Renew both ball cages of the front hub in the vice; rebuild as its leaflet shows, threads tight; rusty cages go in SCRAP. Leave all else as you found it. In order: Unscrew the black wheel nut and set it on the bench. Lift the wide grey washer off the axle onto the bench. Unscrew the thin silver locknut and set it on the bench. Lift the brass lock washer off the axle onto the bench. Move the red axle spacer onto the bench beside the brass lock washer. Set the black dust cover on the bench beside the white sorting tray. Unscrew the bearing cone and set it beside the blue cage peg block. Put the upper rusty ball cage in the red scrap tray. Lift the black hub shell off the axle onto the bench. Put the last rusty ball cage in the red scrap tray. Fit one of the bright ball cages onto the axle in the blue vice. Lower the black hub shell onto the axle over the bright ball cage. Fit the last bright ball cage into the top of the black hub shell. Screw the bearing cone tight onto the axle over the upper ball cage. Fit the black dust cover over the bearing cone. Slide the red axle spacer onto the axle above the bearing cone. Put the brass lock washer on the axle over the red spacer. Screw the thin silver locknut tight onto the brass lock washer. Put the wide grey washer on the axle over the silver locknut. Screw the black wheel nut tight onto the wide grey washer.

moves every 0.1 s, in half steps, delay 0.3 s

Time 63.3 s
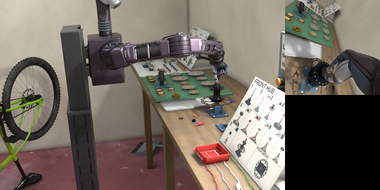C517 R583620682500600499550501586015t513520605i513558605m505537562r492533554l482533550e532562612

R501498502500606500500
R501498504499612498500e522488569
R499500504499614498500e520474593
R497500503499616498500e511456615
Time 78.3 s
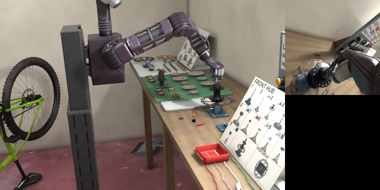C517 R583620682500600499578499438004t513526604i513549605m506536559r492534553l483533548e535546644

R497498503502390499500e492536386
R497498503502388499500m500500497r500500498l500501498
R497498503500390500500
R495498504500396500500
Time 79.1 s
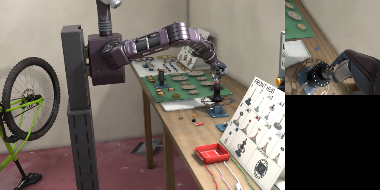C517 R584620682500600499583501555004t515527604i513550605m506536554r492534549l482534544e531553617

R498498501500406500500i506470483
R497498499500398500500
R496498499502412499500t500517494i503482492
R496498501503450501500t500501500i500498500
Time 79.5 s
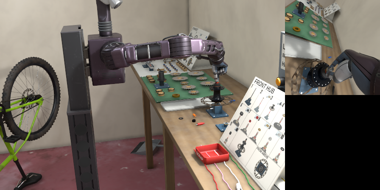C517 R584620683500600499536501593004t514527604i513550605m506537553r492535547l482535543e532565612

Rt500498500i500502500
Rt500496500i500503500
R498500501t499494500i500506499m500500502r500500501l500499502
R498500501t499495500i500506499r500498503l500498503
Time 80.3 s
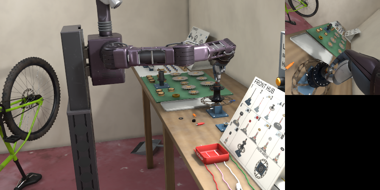C517 R583620682500600501488499599015t514520604i513558605m506537555r492534549l482534545e537574620

R494496502502594499500m500500502l501500501
R496496501502594499500m500500502r500500502e479430476
R497498503502588499500r500500502l500500501
R497498503500586500500l500500502e491442510
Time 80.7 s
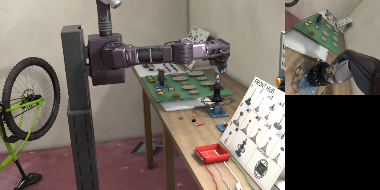C517 R584620682500600499523501597015t513520604i513559605m506537561r492534553l482533548e534571615

R497498503500584500500r500500502e498482507
R498498501500590500500e510508518
R501498502501600497500
R501500502501606497500e521490558
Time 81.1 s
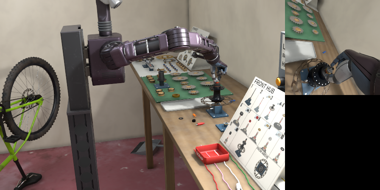C517 R583620682500600499575501566015t513521605i513559605m506537562r492534555l482533549e531557613

R499500504499608498500e520474580
R497500503498608501500e513452603
R496500501498604501500t500505500i500497500e503442618
R498496501497570499500i500496500e498458584
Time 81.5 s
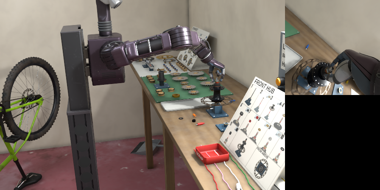C517 R583620682500600500600500503015t513521605i513559605m506537562r492534556l482533550e534557619

R498496501497532499500t500505500
Rt500505500i500496500
Rt500502500i500496500
R498500501500500500500t500499500
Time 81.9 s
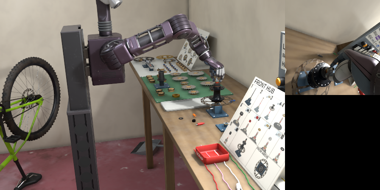C517 R583620683500600500585500447009t513524605i513556605m506537562r492534556l482533550e535548639

Ri500496500
Ri500496500
Rt500508498i500496499
R497498503t502521493i503485494m500500498r500500498l500500498
Rt503531486i505475487m500500497
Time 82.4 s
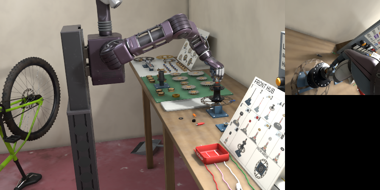C517 R583620682500600500584500446008t513524605i513551606m506537562r492534556l482533550e535548640

Rt504533484i506472484r500500497l501500498
R499498503500496500500i506471484m500500497l501500498
R499498503500462500500m500500497r500500498
R498498501500420500500r500500498l500500498
R498498501500398500500m500500497r500500498l500500498
R498498501500392500500
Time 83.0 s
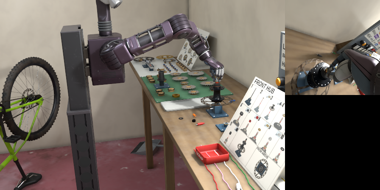C517 R583620682500600500585500447004t513527604i513550605m506537559r492534553l483533548e535548640

R499498503501394502500m500500498r500500498l500500498
R497498503501396502500m500500498r499500498
R497498503502404499500
R497498503502412499500
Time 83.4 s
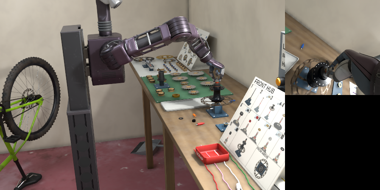C517 R583620682500600499600500508004t515527604i513550605m506537556r492534551l482533545e533549624

R497498503502416499500t501531485m500501498r500501499l500501499
R497498503500414500500
R496498501500410500500
R496498501500404500500
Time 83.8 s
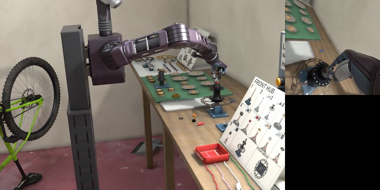C517 R584620682500600499573501569004t515528604i513551605m506537554r491533549l482533544e531555614

R496498501500398500500t500528487i505473486r500501499l500501500
R496498501502422499500t499513496i502487495
Rt500499500i500500499r500499500l500499500
Rt500497500i500502500r500499501l500499500
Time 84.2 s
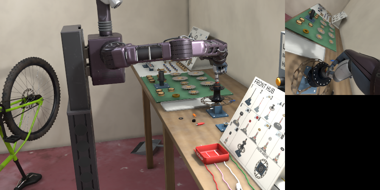C517 R584620682500600499518501598004t515528604i513551605m506538552r492534548l482534543e534569614

Rt500496500i500504500
Rt499493500i500505500m500500502r500500502l500500501
Ri500506500m500499506r500500503l501499504
Rt499497500i500503500m500499507r500499503
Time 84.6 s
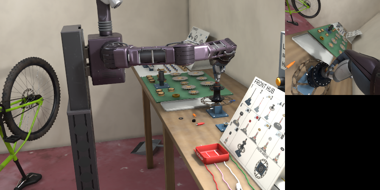C517 R583620682500600500484500599007t515526604i513554605m506538552r492534548l482534543e537573620

R497498503500512500500t499499500m499499506r500500505
R497498503498550501500t499500500i500499500m499500504e485478465
R498498501497584499500l500500501
R496496499499598498500m500500502l500500501e473442452
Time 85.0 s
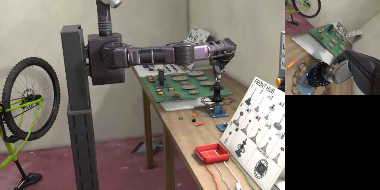C517 R583620682500600500484500599016t514520604i513559605m506537557r492534551l482533546e537573621

R496496501502594499500r500500501l500500501e478426480
R497498503502586499500l500500502
R497500503502582499500m500500501
R497498503502582499500e497468516
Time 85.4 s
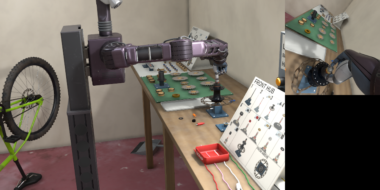C517 R583620682500600498532502595015t513520604i513559605m505537561r492534555l482533548e533566613

R496498501500592500500e508502516
R500498500500604500500
R501498502499610498500
R499498504499610498500e520482582
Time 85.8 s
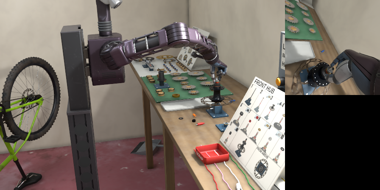C517 R583620683500600499580501560015t513520604i513559605m505537562r492534555l482533550e531553615

R499500503499610498500e514468601
R499500503497600499500t500505500i500495500e504458609
R496498501497562499500e499470575
Rt499505500i500495500
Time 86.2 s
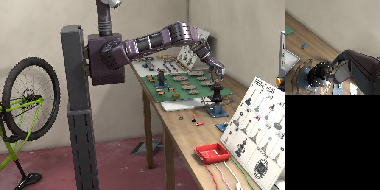C517 R583620682499600500600501491015t513520604i513559605m505537562r492534555l482533550e534553625

R497498499t499504500i500495500
Rt499504500i500495500
Rt500499500i501495500
Rt500503499i500498499
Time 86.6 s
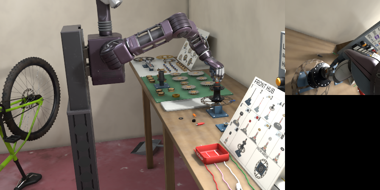C517 R583620682500600500585499447008t513524604i513554605m505537562r492534555l482533550e535547640

Rt501516495i502486495m500500498r500500499l500500499
Rt503528489i505475488m500500497r500500497l501500498
Rt504533484i506470483
R499498503500490500500m500500497l501501498
R499498503500454500500i506470483m500500497r500500498l501500498
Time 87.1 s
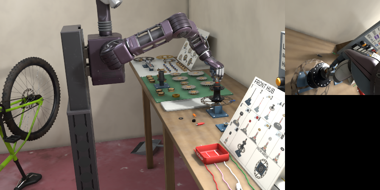C517 R583620682500600500585500447006t513525605i513551605m505537562r492534555l482533550e535547640

R499498503500416500500r500500498l500500498
R498498501500396500500m500500497r500500498l500500498e489522402
R498498501501392502500e488538400
R499498503501394502500m500500498r500500498l500500498
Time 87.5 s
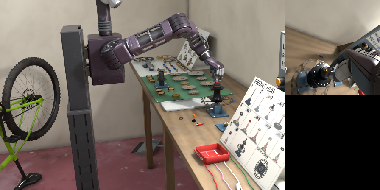C517 R583620682500600499591500458004t513527604i513550605m505537558r492534552l483533547e534547637

R497500503502398499500m500500498r500500498l500501498
R497498503502404499500
R497498503502412499500e499548466
R497498503500414500500m500501498r500501499l500501499
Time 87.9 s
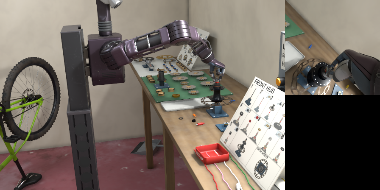C517 R583620682499600499595501530004t515527604i513550605m505537556r492534550l482533545e532552619

R496498501500412500500
R496498501500410500500
R496498501500402500500
R496498501500402500500t500524490i505476489r500501499
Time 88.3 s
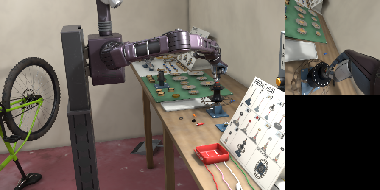C517 R584620682500600500558501582004t515528604i513551605m505537554r492534549l482534543e532561612

R494498502502434499500t499508497i501491497r500501500
Rt500499500i500501500r500499500
Rt500497500i500503500r500499501
Rt500495500i500504500
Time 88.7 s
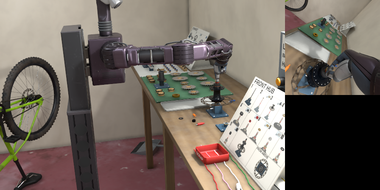C517 R584620683499600500496500600004t515528604i513551605m505538553r492535548l482535543e536573618

Rt499493500i500506500m500499504r500500503l500499503
Rt498495500m500499503r500499503
Rt498498500i500502500m500499507r499500506l500499505
R499500503497520499500m500499506e495486487
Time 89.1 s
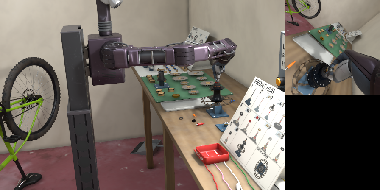C517 R583620682500600500484499599009t515525604i513555606m505538553r492534548l482535543e537574621

R498498501497560499500m500500505
R497496499499588498500m500500502r500500502l500500501
R496496499502596499500m500500502l500500501e474446456
R497498503502592499500e480424486
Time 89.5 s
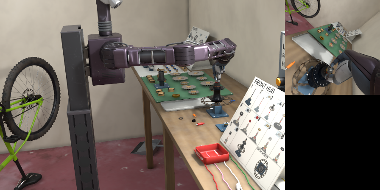C517 R583620683500600500489500599015t513520604i513559606m505536559r492534554l482534547e537573620

R498498505502586499500
R497498503502582499500e492444513
R496500501500584500500l501500501e501488510
R498500501500594500500e511508519
